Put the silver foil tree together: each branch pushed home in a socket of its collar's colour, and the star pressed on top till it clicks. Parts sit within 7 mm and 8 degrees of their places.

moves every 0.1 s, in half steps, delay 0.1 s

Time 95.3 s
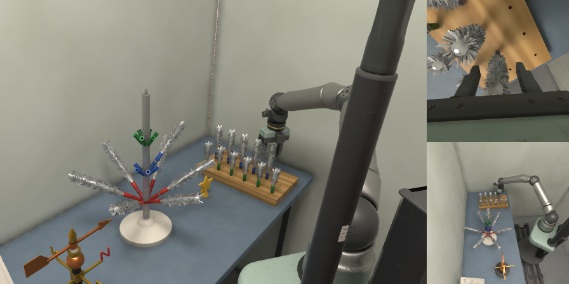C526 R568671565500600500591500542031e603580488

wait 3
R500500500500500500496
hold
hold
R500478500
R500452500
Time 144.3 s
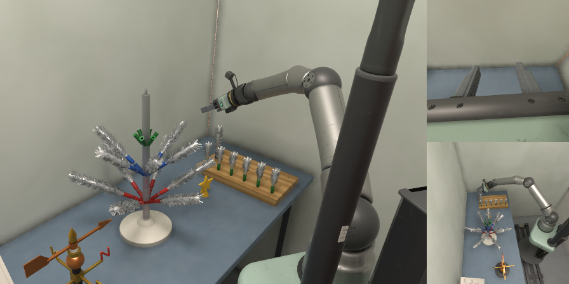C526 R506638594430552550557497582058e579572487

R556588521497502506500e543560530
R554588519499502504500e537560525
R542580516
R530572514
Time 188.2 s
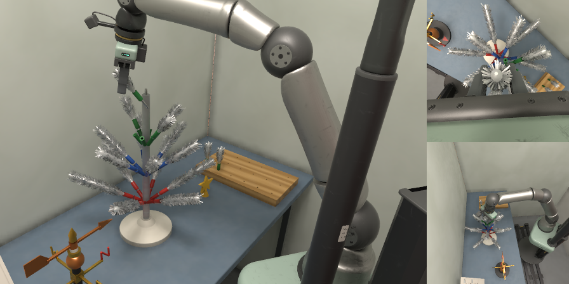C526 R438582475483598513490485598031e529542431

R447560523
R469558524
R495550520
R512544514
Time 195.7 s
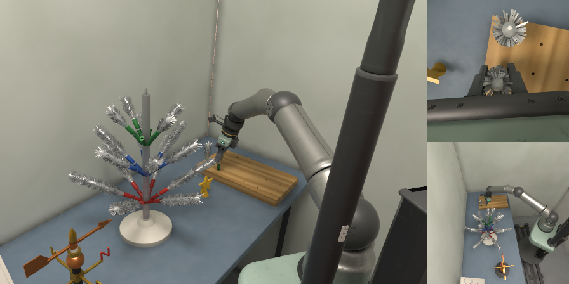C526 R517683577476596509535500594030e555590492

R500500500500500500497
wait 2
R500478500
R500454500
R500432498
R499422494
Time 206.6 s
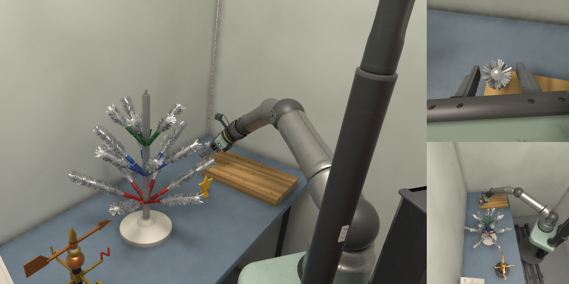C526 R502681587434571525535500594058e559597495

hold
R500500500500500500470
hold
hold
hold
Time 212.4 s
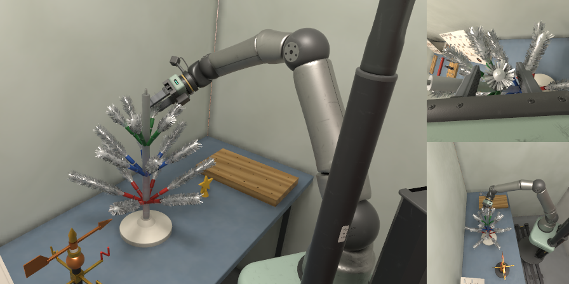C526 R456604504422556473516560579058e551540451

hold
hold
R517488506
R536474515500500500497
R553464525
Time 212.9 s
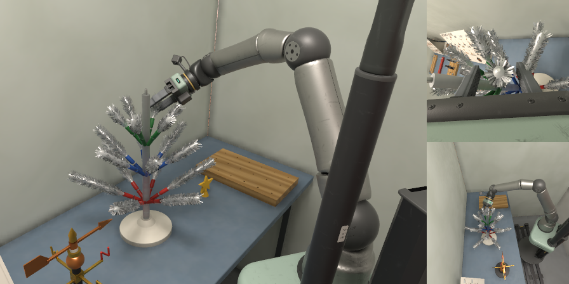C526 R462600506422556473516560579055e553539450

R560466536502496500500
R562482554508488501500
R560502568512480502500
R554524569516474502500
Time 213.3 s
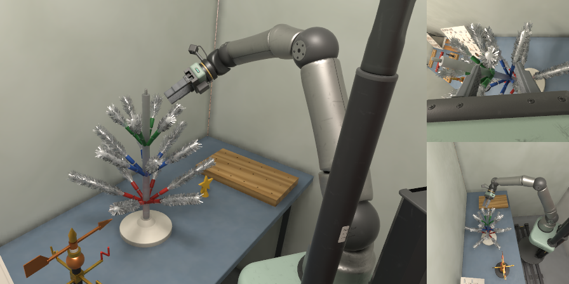C526 R474597517424557469509555583055e557542456

R546540562518472502500
R543552554518472502500
R540560548518474500500
R539566541518474500500
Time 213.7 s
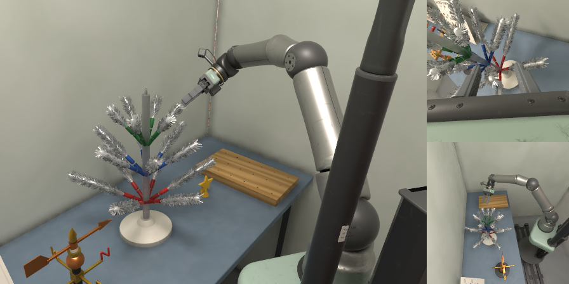C526 R485610531432562462487542590055e557553469

R538572537520472501500
R536576533520472501500e491546537
R535576527520474499500
R533576524520474499500
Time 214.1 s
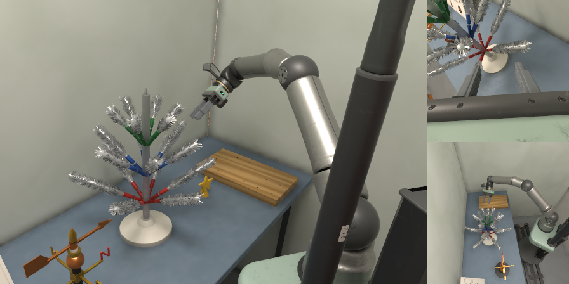C526 R492625537439568458470529591055e556563478

R535578525521474497500
R533580522521474497500
R530580518521472497500
R530582518521474497500
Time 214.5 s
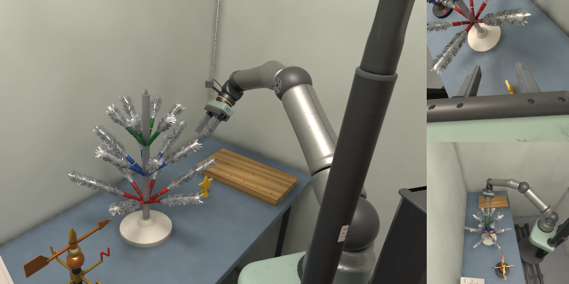C526 R499642541450575458452516586055e555572484

R530582516521474497500
R530580514523474497500
R528580514523476495500
R527580512519480496500
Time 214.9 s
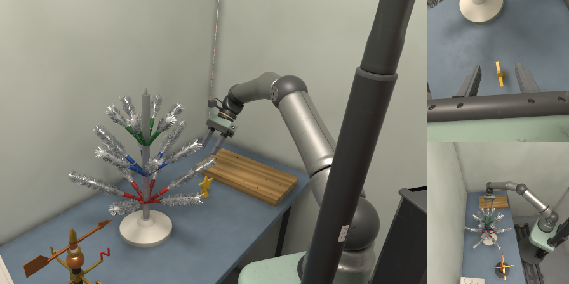C526 R506661545460583462436504577055e555578487

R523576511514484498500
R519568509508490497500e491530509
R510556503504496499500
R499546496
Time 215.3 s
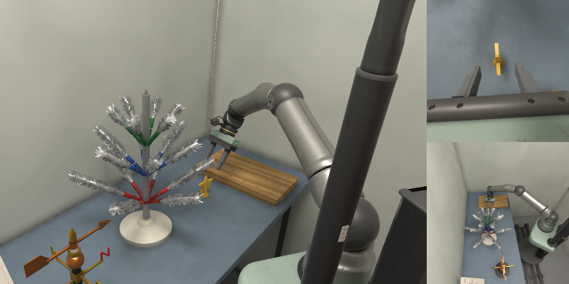C526 R510676546464586464429500571055e554585490

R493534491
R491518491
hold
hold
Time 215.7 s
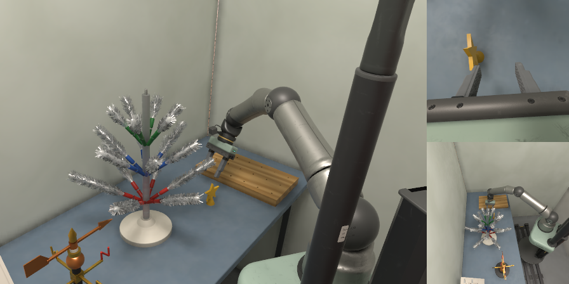C526 R509680545464586465430500571055e553586490

hold
hold
R510506485501498494500
R520512468503496490500
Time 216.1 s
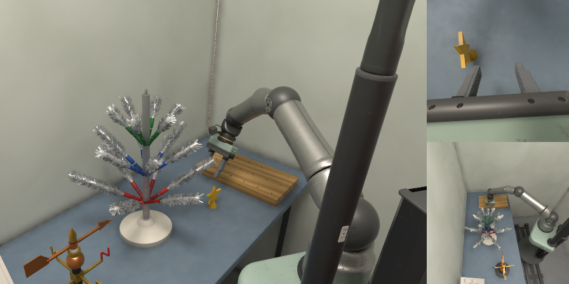C526 R510681544466587465429501571055e553585489

R520516452503496492500
R517520444
R505524444498500504500
R494526451497500510500
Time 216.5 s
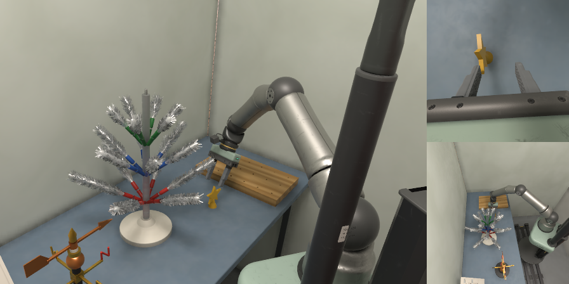C526 R513685532468588465428502569055e553577486

R488534466
R485538478
R486534484
R489526489
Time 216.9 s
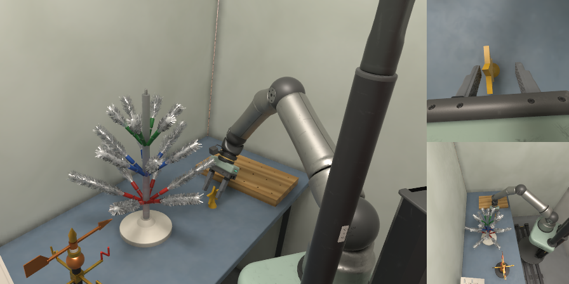C526 R510693526466587464428500569055e553579487

R495514495
Re492502499
hold
hold
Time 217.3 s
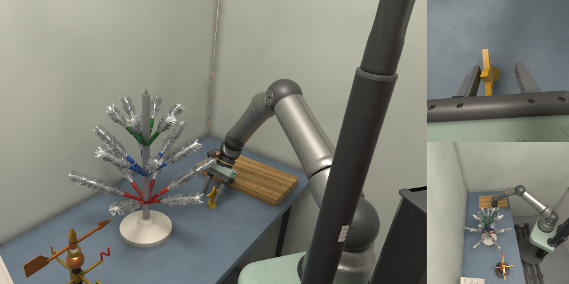C526 R509695526466587464428500569055e552580487

R506500487
R509500475500498500500
R508500483
R503500494
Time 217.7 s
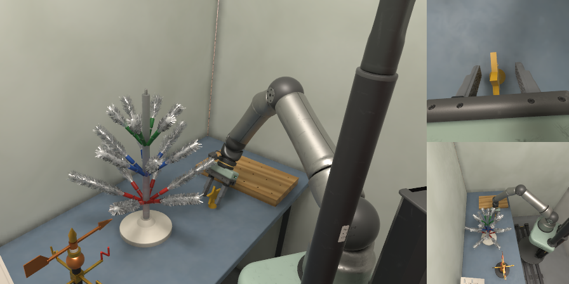C526 R510695522466587464427500569055e553578486

hold
hold
R500500500500500500460
R500500500500500500460
R500500500500500500460
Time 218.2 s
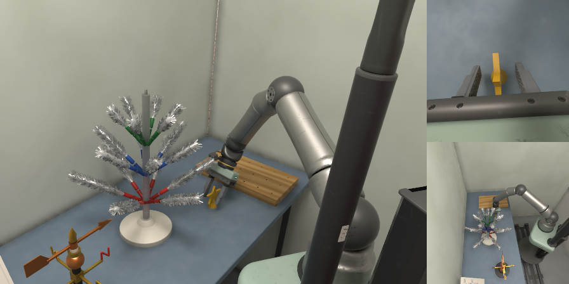C526 R510695522466587464427500569015e553577486

R500500502500500500485
hold
hold
hold
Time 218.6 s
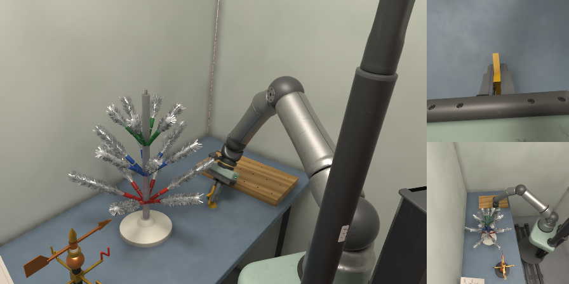C526 R510695522466587464427500569008e553578486

hold
R500478500
R500454498
R502434496
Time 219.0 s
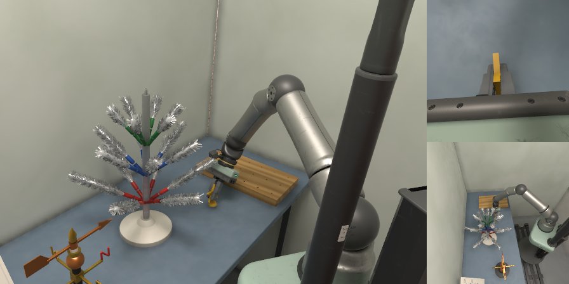C526 R510688522466587464427500569008e553574484

R500420498
R500406498e505444464
R499398494e503442458
R497394494500502500500e508442457
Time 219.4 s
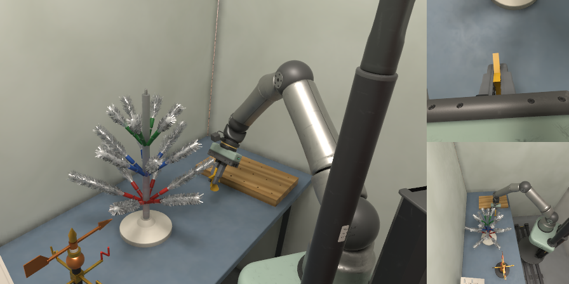C526 R510667521466587465428500569008e555561477

R495394495502506500500e512442453
R490394497502512502500e512444451
R488394496502514502500
R486396496502516500500
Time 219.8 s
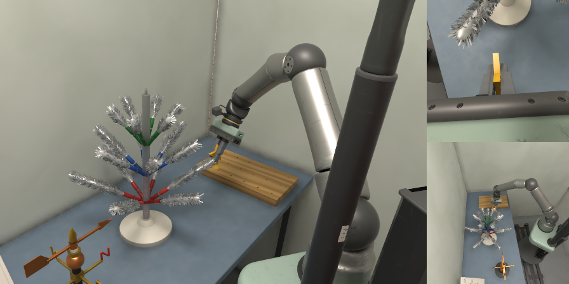C526 R508643520462587470434498575008e557549465

R482396496504516501500
R479396493504516501500
R477396493502516500500
R473398492500514502500
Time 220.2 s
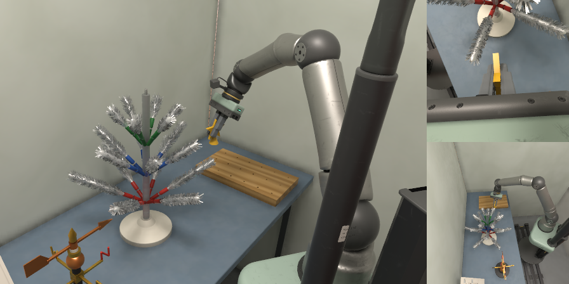C526 R504623519459588476443496582008e559540454

R469398492500514502500
R465400489500514500500
R461402487500512500500
R458404484500512500500
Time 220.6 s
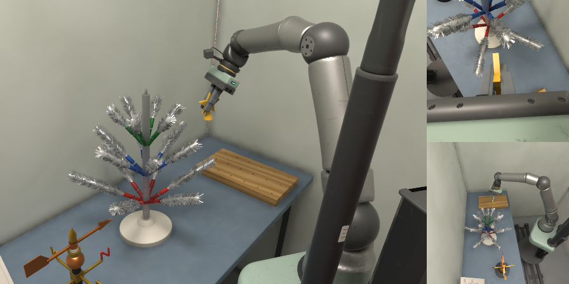C526 R496597517456588481453495588008e560535447

R452408480498512502500
R447410475498512502500
R443416472498512500500
R438422468496510499500
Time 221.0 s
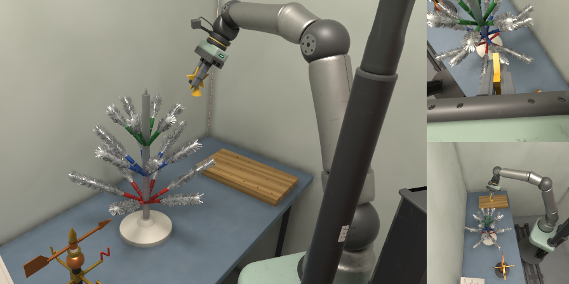C526 R483578511455588484462497592008e557534443

R434428461496510501500
R429438453496510501500e470504486
R427446444496508501500e466504485
R427460442
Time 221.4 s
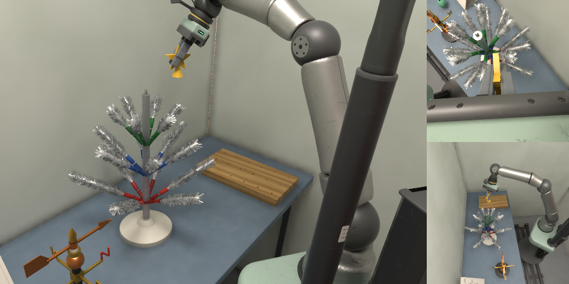C526 R469566501453587484468499595008e551535441

R433474441498502500500
R441490440
R450506447
R470524466500500502500
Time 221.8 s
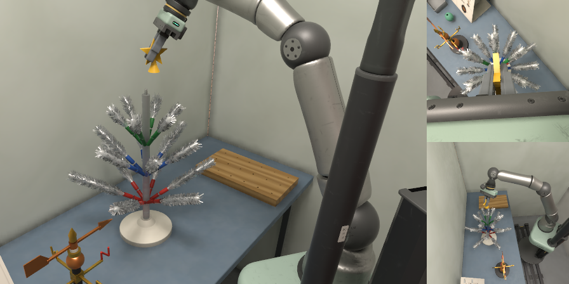C526 R455564488453587484468500595008e546535437

R486534482
R497534494
R500528498
R500516500
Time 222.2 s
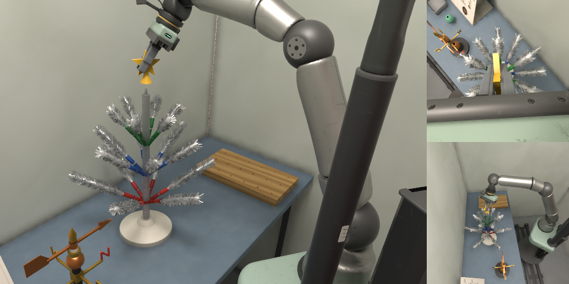C526 R454571487453587484469500595008e547534435

hold
hold
R500508500
R498516500
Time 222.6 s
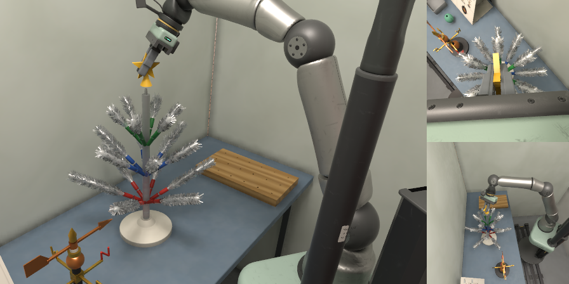C526 R454572486453587484468500595008e547534435

R498520500
R500522500
R502522500
R500522500
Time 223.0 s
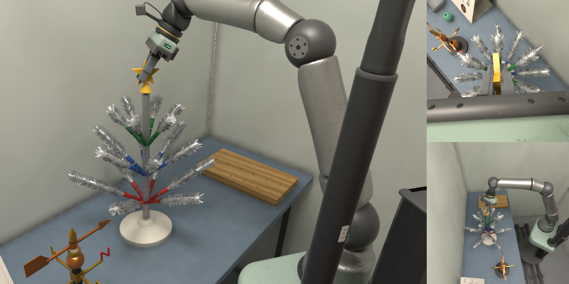C526 R454577486453587484468500595008e548533434

R500520500
R500522500
R500528500
R498534500
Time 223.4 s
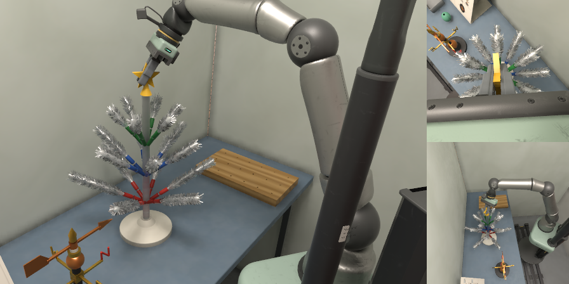C526 R454577486452586485468499595008e548533434

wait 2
R500524500
R500516500
R500506500
R500498500
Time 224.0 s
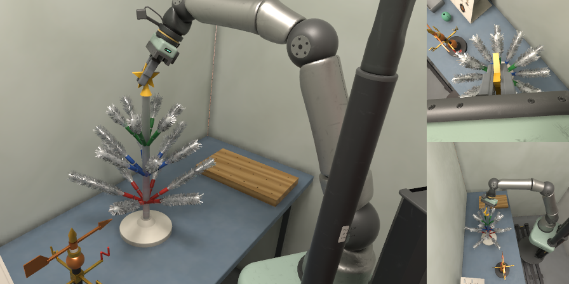C526 R454577486452586484468500595008e548533434

R500496500
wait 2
R500496500500500500540
R500496500500500500540
R500496500500500498540
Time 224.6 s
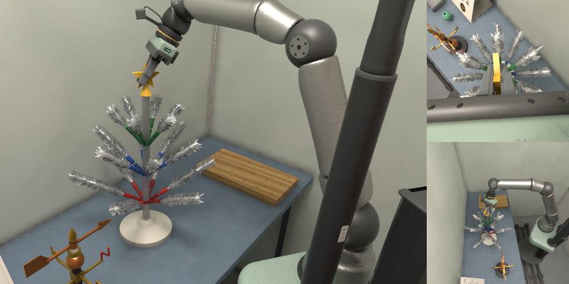C526 R454577486452586484468500595026e548533434

R500500500500500498515
R500502500
hold
hold
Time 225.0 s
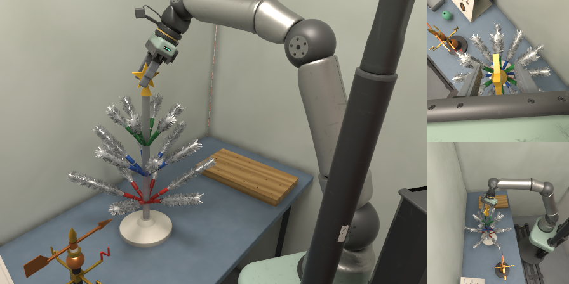C526 R454577486453587484468500595056e548533434

hold
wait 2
R510484503
R519464507
R529450508
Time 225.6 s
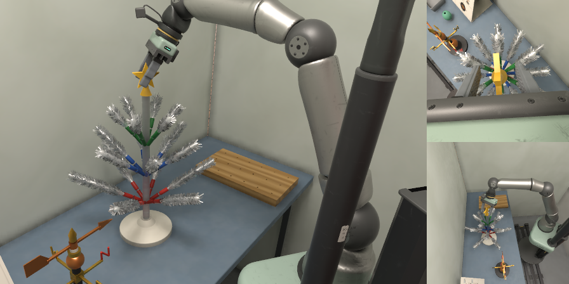C526 R456573487453587484468500595056e549533434

R535444507
R546440504
R553438499
R553446493
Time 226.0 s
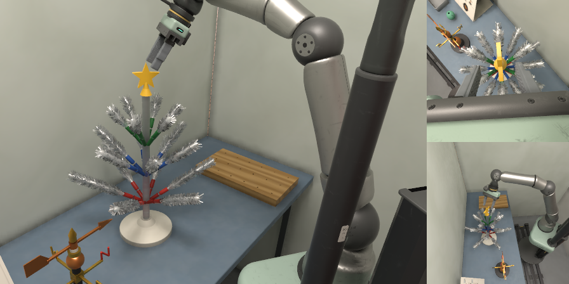C526 R464561488453587484468500595056e553531433

R550458486
R546472484
R543478481
R537484483
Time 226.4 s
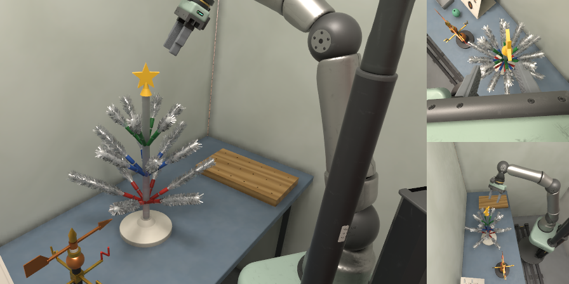C526 R475553485453587484468500595056e560528427

R528488485
R515496492
hold
hold
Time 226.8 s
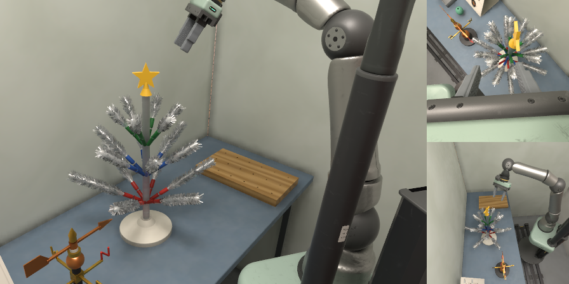C526 R480551482453587484468500595056e563527424

hold
hold
hold
hold
